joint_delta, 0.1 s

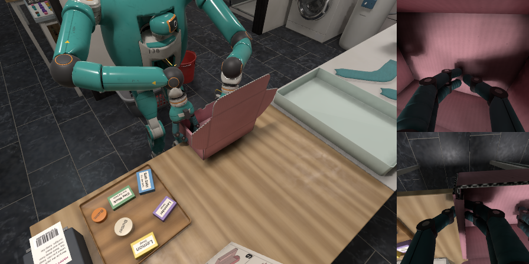R joints 81 47 -74 98 65 -74 -22, 525 -110 837, 26 4 -97, -5 100 2, 6, tips 0 -15 147, 12 8 147, -12 8 147. L joints 61 27 -40 86 48 -84 -34, 555 42 821, 26 -24 -94, -4 97 -26, 1, tips 0 8 144, 12 -10 147, -12 -10 147. Torso joints 465. Base. Camera 1008 -362 1480, -56 35 -75, 54 84 -2

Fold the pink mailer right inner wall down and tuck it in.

R502503500499501496499494t500515491i500510498m500510498 L495499495490498504496521t500521507i500500500m500500501
